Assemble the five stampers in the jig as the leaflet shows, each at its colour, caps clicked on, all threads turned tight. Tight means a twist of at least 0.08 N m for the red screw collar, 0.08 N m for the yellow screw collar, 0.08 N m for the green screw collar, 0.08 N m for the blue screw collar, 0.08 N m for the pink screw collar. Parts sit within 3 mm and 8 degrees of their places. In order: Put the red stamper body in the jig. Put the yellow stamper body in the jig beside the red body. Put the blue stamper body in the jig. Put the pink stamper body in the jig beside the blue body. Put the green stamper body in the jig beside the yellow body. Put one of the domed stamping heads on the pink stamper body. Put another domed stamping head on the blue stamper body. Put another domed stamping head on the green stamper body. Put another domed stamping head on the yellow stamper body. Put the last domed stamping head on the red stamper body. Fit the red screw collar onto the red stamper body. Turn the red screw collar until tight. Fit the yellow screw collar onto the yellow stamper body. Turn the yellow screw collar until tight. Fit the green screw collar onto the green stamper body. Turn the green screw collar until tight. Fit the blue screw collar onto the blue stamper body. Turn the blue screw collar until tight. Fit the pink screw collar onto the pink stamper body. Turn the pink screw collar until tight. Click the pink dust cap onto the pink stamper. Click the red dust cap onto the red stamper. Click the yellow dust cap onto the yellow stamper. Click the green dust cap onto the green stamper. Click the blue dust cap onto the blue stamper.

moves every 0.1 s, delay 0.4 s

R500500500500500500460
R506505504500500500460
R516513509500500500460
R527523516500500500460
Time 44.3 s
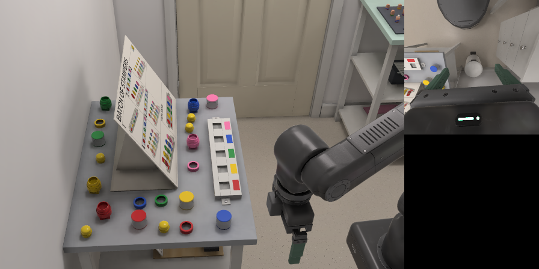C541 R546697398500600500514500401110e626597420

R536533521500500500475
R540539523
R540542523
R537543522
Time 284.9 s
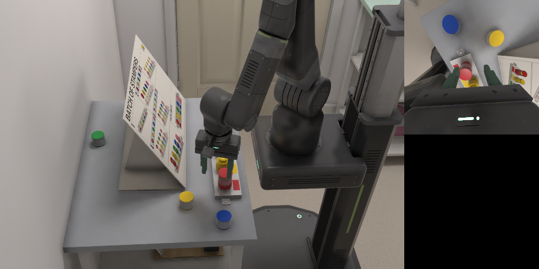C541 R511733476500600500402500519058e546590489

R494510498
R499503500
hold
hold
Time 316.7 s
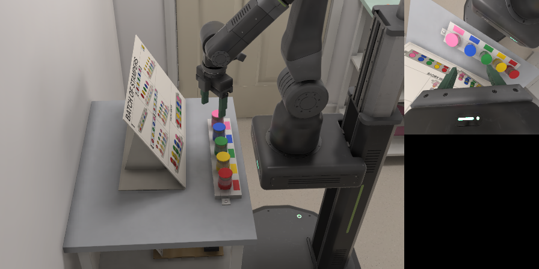C541 R511716526500600500561500421070e566583516

done
